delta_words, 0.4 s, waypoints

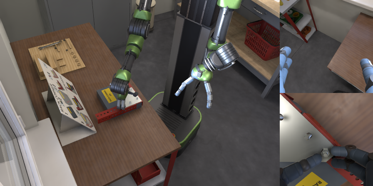R -46 1165 953, 0 100 -1, -17 -1 -99, 15, tips 0 -16 129, 12 16 130, -12 15 130. L 271 862 752, -27 77 -58, -85 11 52, 126, tips 0 75 145, 12 -74 147, -12 -74 147. Base. Camera 1229, 3 74 67, 100 -4 0

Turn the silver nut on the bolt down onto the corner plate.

R right 3 up 1 near 5 ccw 64 tipleft 1 open 1t500499500i500500500m500501501 L right 0 B500500500
